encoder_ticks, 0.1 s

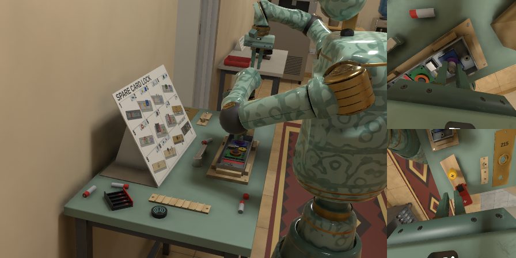R joints 136 75 -107 129 153 -123 7, 346 -323 270, 0 0 -100, 100 0 0, 13. L joints 69 -7 -82 91 106 -126 94, 348 -112 53, 0 1 -100, -69 -72 0, 20. Torso joints 323. Base. Camera 208 1251 613, 21 -90 -37, -96 -26 8
3592,2903,829,3516,3785,648,2125,13,2836,1966,1115,3081,3258,612,3117,20,323,0,0,2048

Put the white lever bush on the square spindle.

3592,2903,829,3516,3785,648,2125,13,2829,1969,1113,3081,3248,617,3111,10,323,0,0,2048
